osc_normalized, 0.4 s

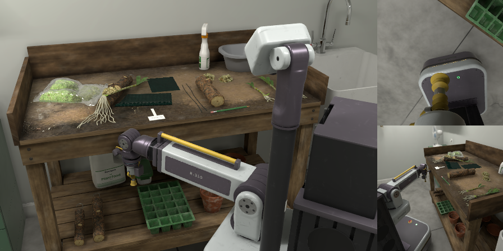R 539 -8 377, 0 0 -100, -1 -100 0, 40. Camera -228 923 1242, 44 -77 -46, -87 -49 -1

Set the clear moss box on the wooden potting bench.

[0.000, 0.001, -0.212, 0.000, 0.000, 0.000, -1.00]
